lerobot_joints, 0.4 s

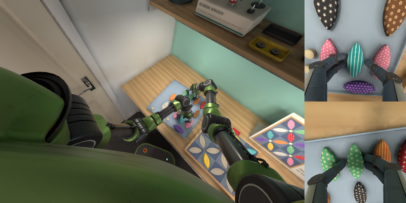R joints -2 36 41 40 -64 102, 688 -131 21, 0 0 -100, -39 -92 0, 44, tips 0 -31 145, 12 30 146, -12 30 146. L joints -34 15 75 39 -81 100, 454 -109 21, 0 0 -100, -35 -94 0, 45, tips 0 31 146, 12 -30 147, -12 -31 147. Torso joints 695. Base. Camera 95 21 882, 43 16 -89, 35 -94 0
{"right_j1.pos": -2.5, "right_j2.pos": 36.3, "right_j3.pos": 41.1, "right_j4.pos": 40.3, "right_j5.pos": -63.9, "right_j6.pos": 101.5, "right_grip.pos": 35, "right_thumb_x.pos": 0.0, "right_thumb_y.pos": -31.2, "right_thumb_z.pos": 145.2, "right_index_x.pos": 11.5, "right_index_y.pos": 30.2, "right_index_z.pos": 146.4, "right_middle_x.pos": -11.5, "right_middle_y.pos": 30.1, "right_middle_z.pos": 146.4, "left_j1.pos": -33.6, "left_j2.pos": 14.8, "left_j3.pos": 75.0, "left_j4.pos": 39.2, "left_j5.pos": -81.1, "left_j6.pos": 100.0, "left_grip.pos": 35, "left_thumb_x.pos": 0.0, "left_thumb_y.pos": 31.5, "left_thumb_z.pos": 145.8, "left_index_x.pos": 11.5, "left_index_y.pos": -30.0, "left_index_z.pos": 146.5, "left_middle_x.pos": -11.5, "left_middle_y.pos": -30.6, "left_middle_z.pos": 146.6, "t1.pos": 695.5, "forward.pos": 0.0, "left.pos": 0.0, "turn_left.pos": 0.0}

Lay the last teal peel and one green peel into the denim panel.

{"right_j1.pos": -2.5, "right_j2.pos": 36.4, "right_j3.pos": 40.7, "right_j4.pos": 40.4, "right_j5.pos": -63.7, "right_j6.pos": 101.3, "right_grip.pos": 29, "right_thumb_x.pos": 0.0, "right_thumb_y.pos": -27.2, "right_thumb_z.pos": 145.2, "right_index_x.pos": 11.5, "right_index_y.pos": 26.1, "right_index_z.pos": 146.3, "right_middle_x.pos": -11.5, "right_middle_y.pos": 26.0, "right_middle_z.pos": 146.3, "left_j1.pos": -33.6, "left_j2.pos": 14.8, "left_j3.pos": 74.9, "left_j4.pos": 39.2, "left_j5.pos": -81.0, "left_j6.pos": 99.9, "left_grip.pos": 27, "left_thumb_x.pos": 0.0, "left_thumb_y.pos": 25.5, "left_thumb_z.pos": 145.8, "left_index_x.pos": 11.5, "left_index_y.pos": -24.9, "left_index_z.pos": 146.5, "left_middle_x.pos": -11.5, "left_middle_y.pos": -25.6, "left_middle_z.pos": 146.5, "t1.pos": 695.3, "forward.pos": 0.0, "left.pos": 0.1, "turn_left.pos": 0.0}
